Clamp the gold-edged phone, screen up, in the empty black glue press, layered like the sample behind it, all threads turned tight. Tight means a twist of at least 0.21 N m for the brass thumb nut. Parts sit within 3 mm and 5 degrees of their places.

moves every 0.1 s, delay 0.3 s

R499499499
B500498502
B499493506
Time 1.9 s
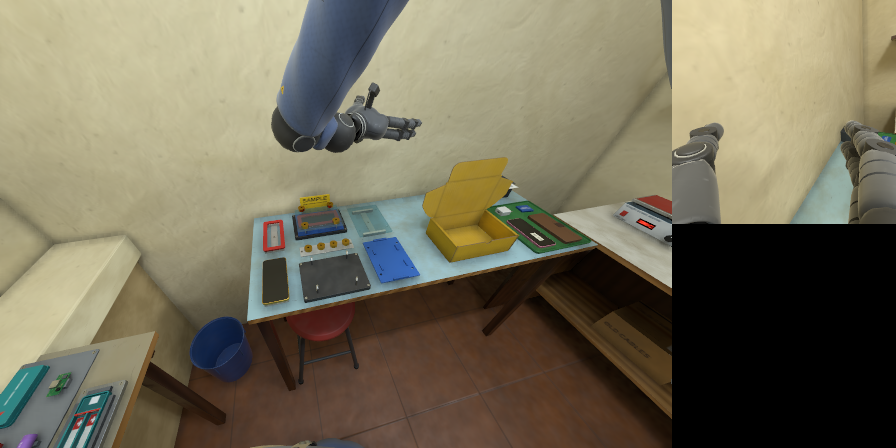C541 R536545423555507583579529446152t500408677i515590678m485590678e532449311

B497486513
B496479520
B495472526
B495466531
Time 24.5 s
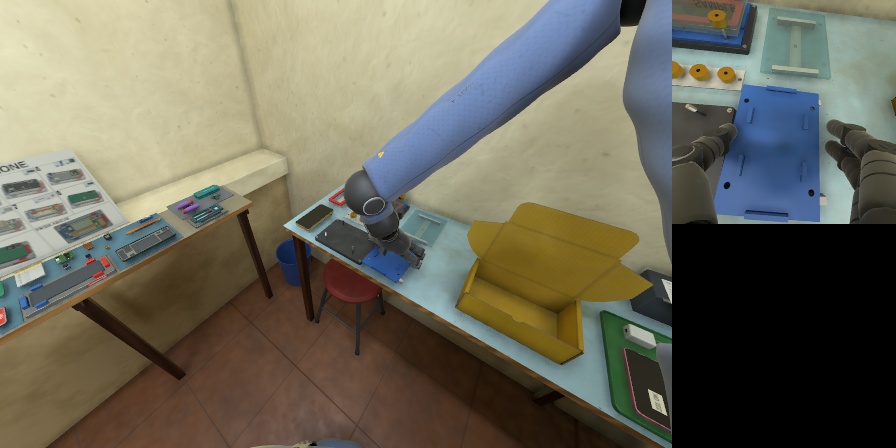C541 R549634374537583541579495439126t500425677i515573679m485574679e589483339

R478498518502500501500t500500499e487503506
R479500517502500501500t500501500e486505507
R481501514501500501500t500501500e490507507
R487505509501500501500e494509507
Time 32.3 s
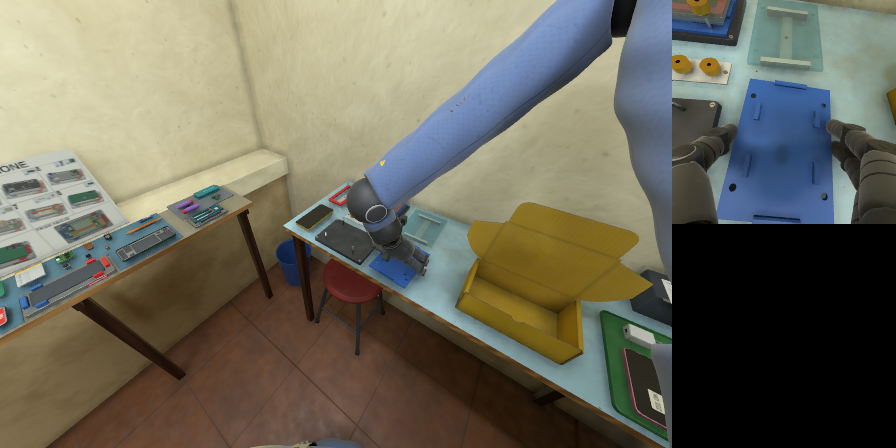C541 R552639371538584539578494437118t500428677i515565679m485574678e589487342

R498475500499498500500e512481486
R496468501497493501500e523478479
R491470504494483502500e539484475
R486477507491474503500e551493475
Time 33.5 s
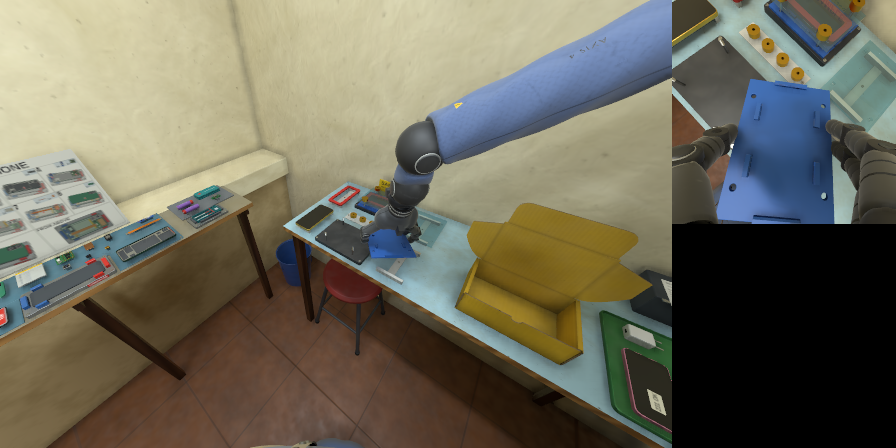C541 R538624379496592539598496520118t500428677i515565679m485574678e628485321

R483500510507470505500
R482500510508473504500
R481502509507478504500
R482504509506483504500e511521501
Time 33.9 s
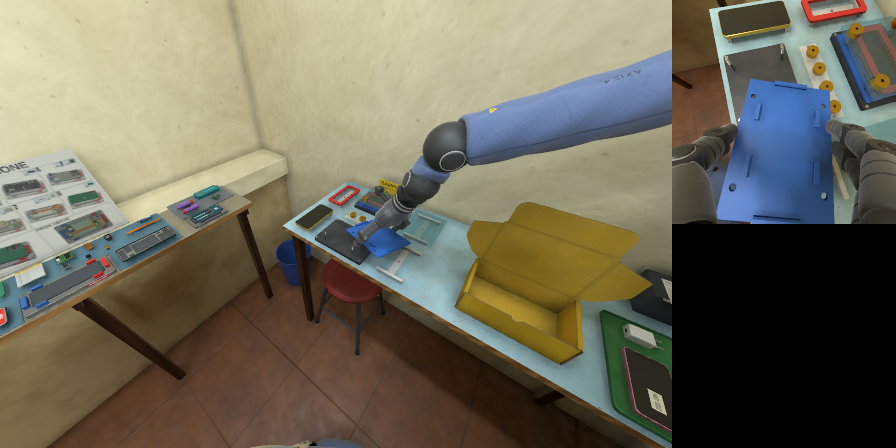C541 R529623384472588538578498563118t500428677i515565679m485574678e645501317

R486508507504490502500
R490511503
R495508501
hold
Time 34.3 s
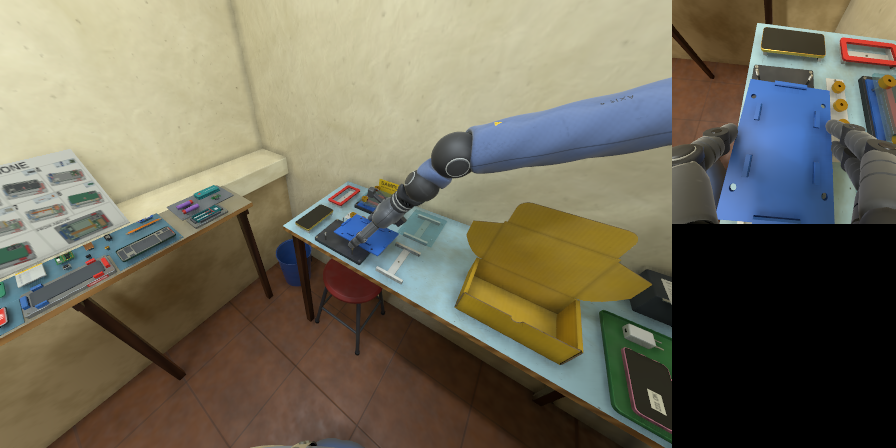C541 R522625388459584536559494581118t500428677i515565679m485574678e648508318

hold
hold
R492499504
R485499508501499501500
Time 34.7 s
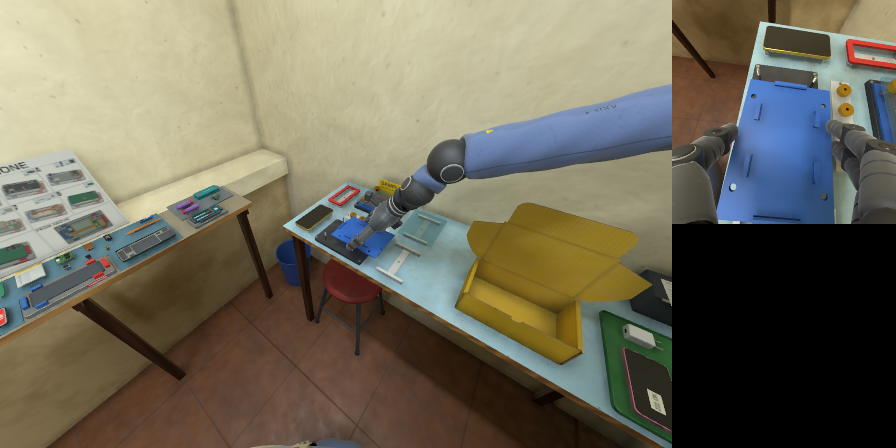C541 R522628388459584536559494581118t500428677i515565679m485574678e648510320

R482499510
R482498511
R482498511500499500500
R483499510501499500500e487501511
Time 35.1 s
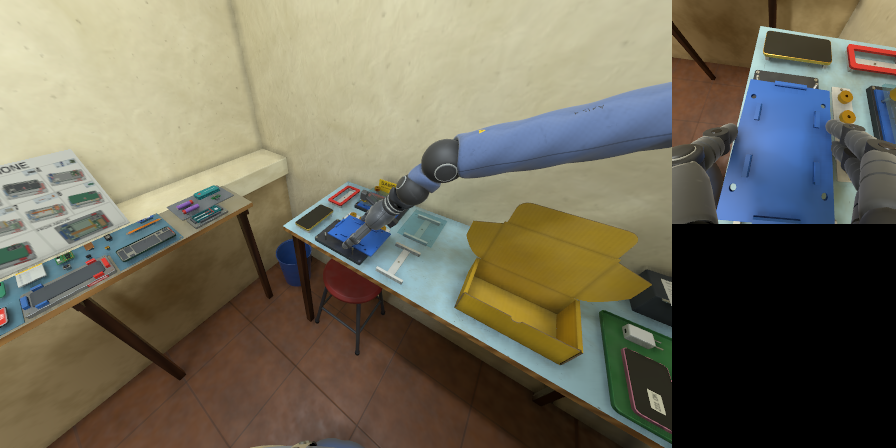C541 R517628391458583536558494581118t500428677i515565679m485574678e644511323

R486501507501499501500e490503509
R491502504
R496502501
hold
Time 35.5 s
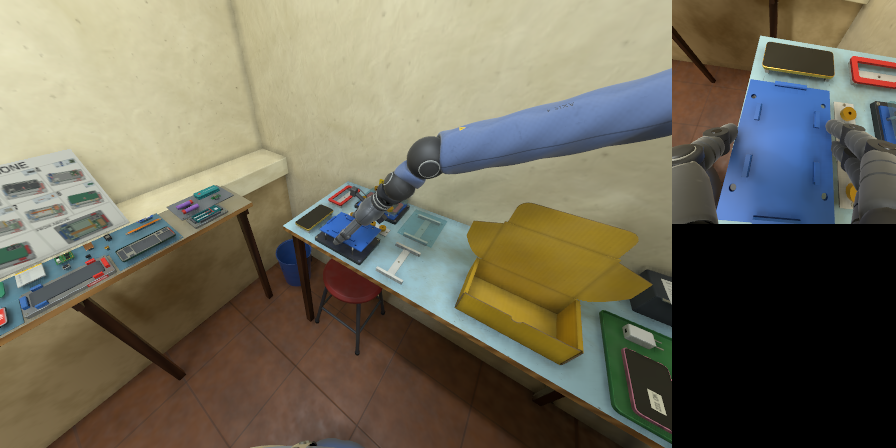C541 R510628396457583536557494582118t500428677i515565679m485574678e638510328

hold
R499498499
hold
R499499500t500508500i500499500m500489501
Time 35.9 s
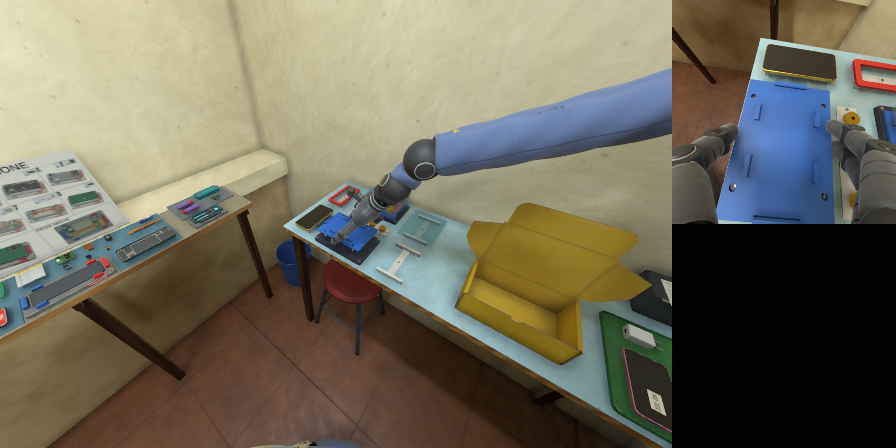C541 R509629396456583536557494582118t500428677i515565679m485574678e638511329

R499501500
R499503499
R499503499
R499504499
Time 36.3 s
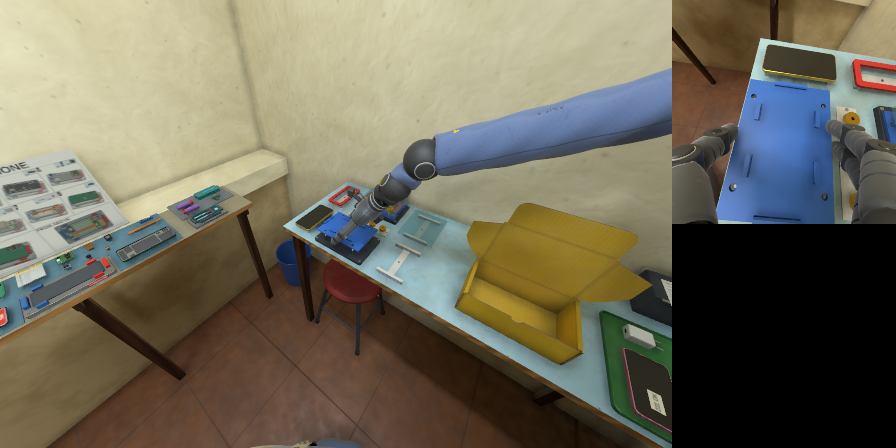C541 R509630397456583536557494582118t500429677i515564679m485574678e638512329

R499504499
R499504499
R499504499
R499504499
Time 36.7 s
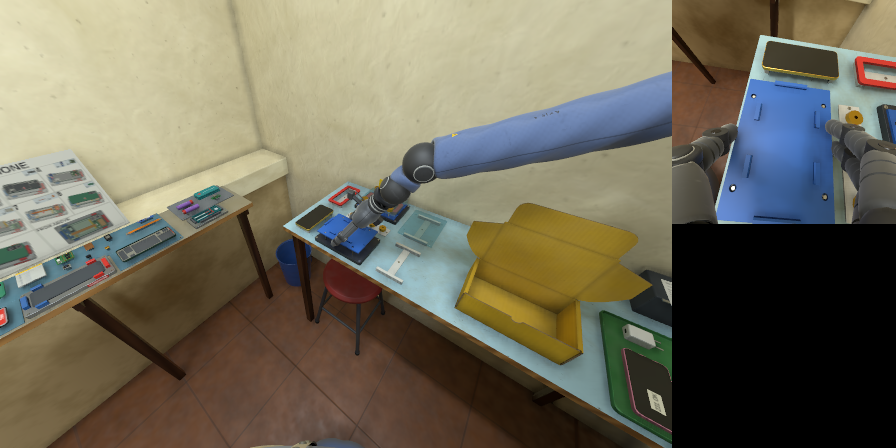C541 R509632397456583536557494582118t500429677i515564679m485574678e638513330

R499504500
R499504500
R500504499
R500504498
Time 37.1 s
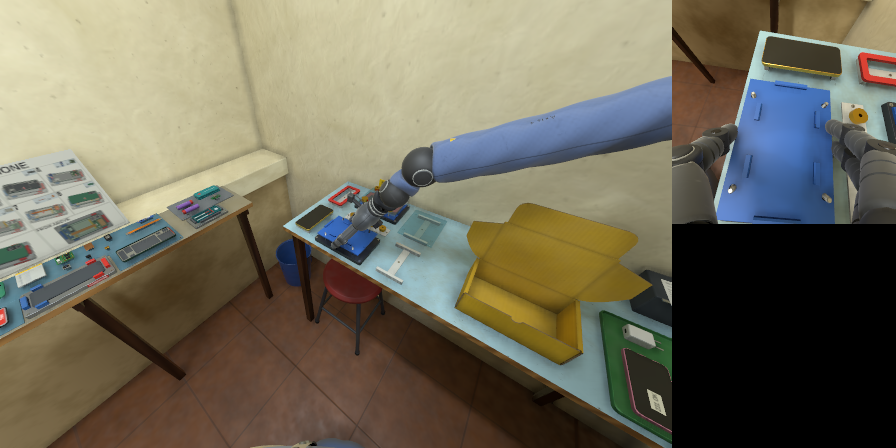C541 R509635397456582536557494582118t500429677i515564679m485574678e637515331

R499504498
R499503499
R499501500
hold
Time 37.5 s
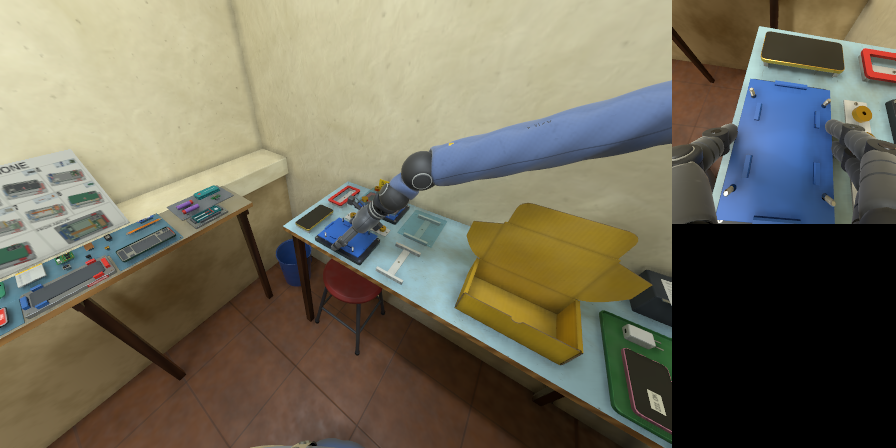C541 R509637397456582536557494582118t500429677i515564679m485574678e638517332

R499500499
hold
R499499499
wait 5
Rt500507501
R499498500t500503501m500495501
Rt500499500m500501500
R498498499t500499500i500502500m500502500
R498496499t500501500i500499499m500499500
R499485499i500491499
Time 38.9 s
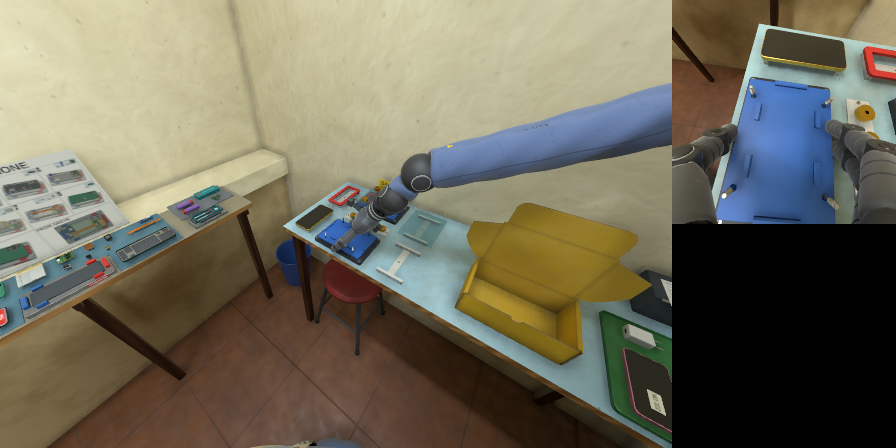C541 R509638397457583536557494582118t500428677i515564679m485574678e638517332

R498473500500501500500m500499500
R493464505497510498500t500502500i500501500m500498501
R487462511493519496500t500506500i500502500m500495501e463461509
R479469517492526495500t500503500i500496500
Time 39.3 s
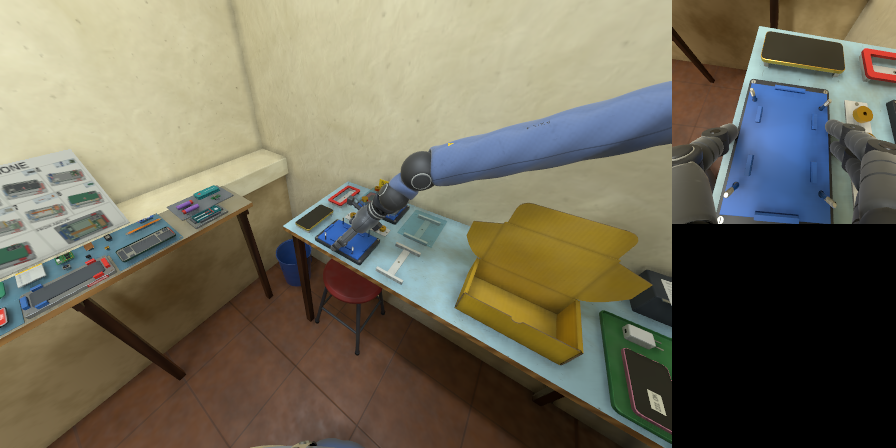C541 R509633397456582536557494582116t500428677i515560678m485574678e638514330

R475482520492531494500t500510500i500496500m500488500
R474492521494533494500t500511500i500495500m500489500
R475497521497533494500i500497500m500489500
R476498520500533495500t500507500m500490500e421490522
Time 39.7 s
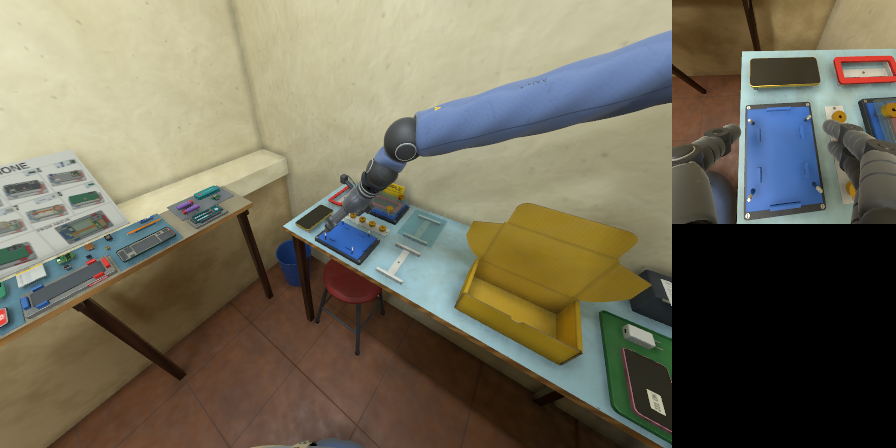C541 R504620403472588539579498561109t500432677i515558678m485570679e616499337

R476498519502534495500t500504500m500496500e420494519
R476498519504534495500t500499500m500496500e418500517
R475500520506533495500t500499500i500499500m500497500e418507514
R475501521508531496500t500498500m500499500e420512511
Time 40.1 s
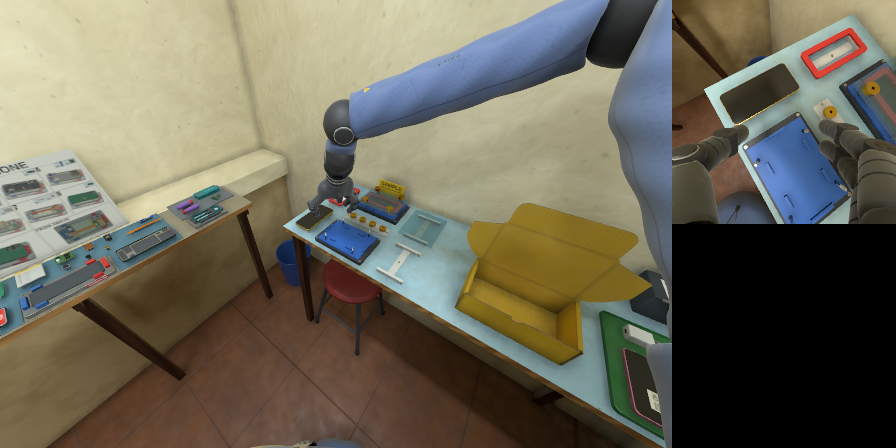C541 R495619412498591542599495516089t500443677i515554678m485557678e584494347

R475503521509529496500t500503500i500496500m500497500e421515507
R476506519510525496500t500503500i500499500m500499500e421510500
R479512516509520497500i500498500m500498500e423506493
R486515510507513498500t500501500i500501500m500499500e443504492
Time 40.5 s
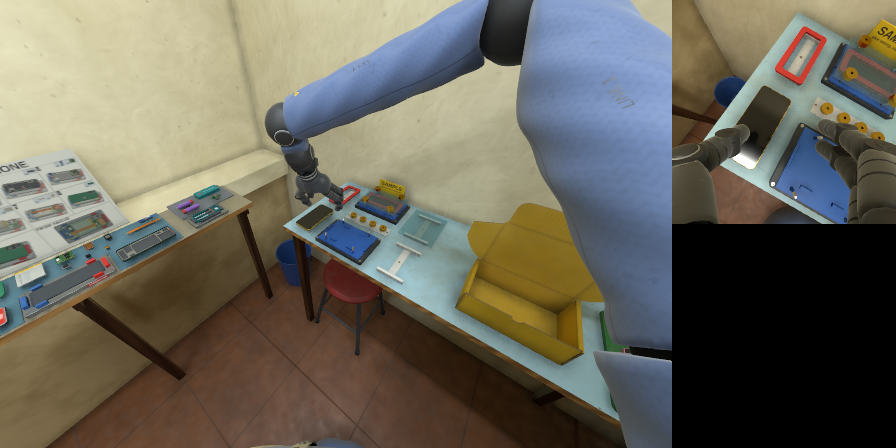C541 R486619421524587543594490468088t500443677i515553678m485554678e552497351

R494516504504506499500e470509498
R499510501
Ri500501500
hold
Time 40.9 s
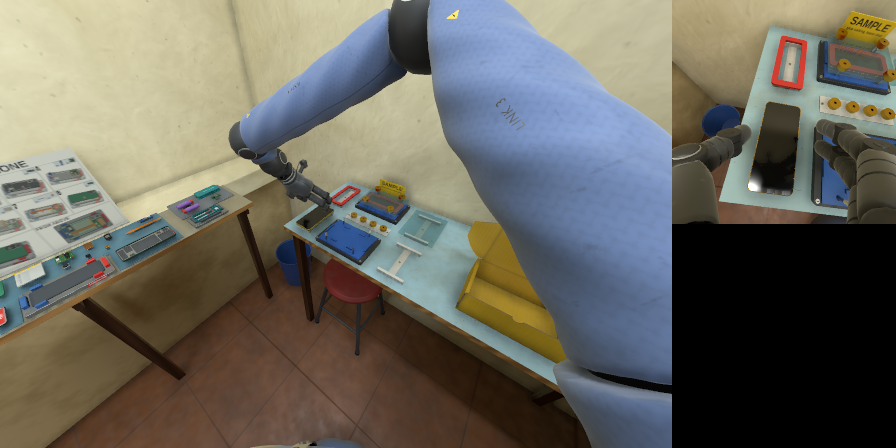C541 R480625428538581544582491444084t500445677i515552678m485553678e529499349

hold
hold
hold
R501499499
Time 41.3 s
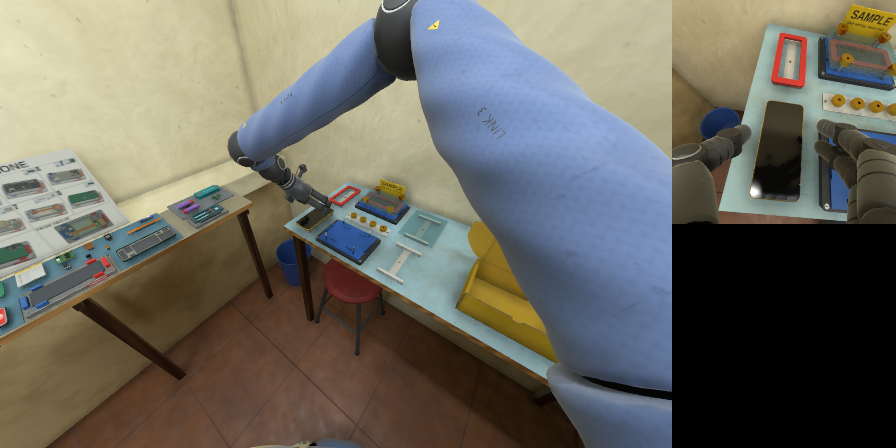C541 R479627428538581544582492444085t500445677i515552678m485553678e528500349

hold
hold
hold
R500507499
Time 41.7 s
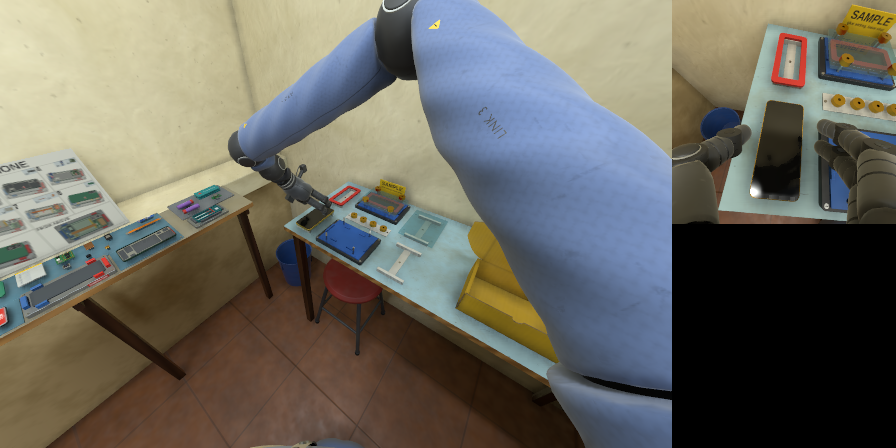C541 R479627428538581544582492444085t500445677i515552678m485553678e528500349

R501516499
R501520499
R500519500
R500514499
R500510498
